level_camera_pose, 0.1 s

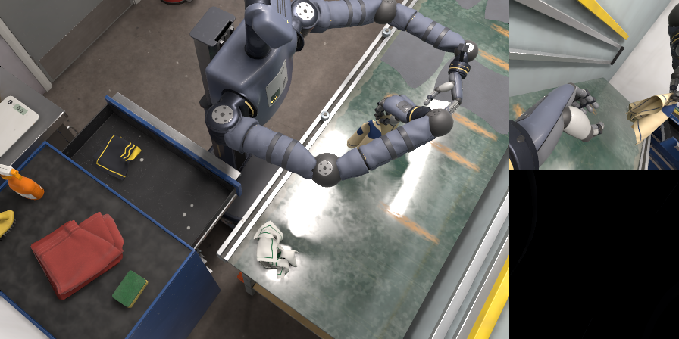R 371 1204 659, -10 99 14, -54 -17 82, 0, tips 17 46 122, 21 60 125, 4 59 125, -12 54 122, -27 56 109. L 568 1304 759, -81 42 -40, -44 0 90, 29, tips 15 -25 124, 21 -69 125, 4 -69 125, -13 -70 122, -27 -72 109. Base. Camera 1581, -1 92 38, 100 2 0
R593801415490599514446483582000t500500500i500500500m500500500r500500500l500500500 L642826440419542460456500590029t500500500i500500500m500500500r500500500l500500500 B500500500

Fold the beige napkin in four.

Rt500512495i499488496m500495498l500501500 L640827438417537459456500590035t500503500i500497500m500497500r500497500l500497500
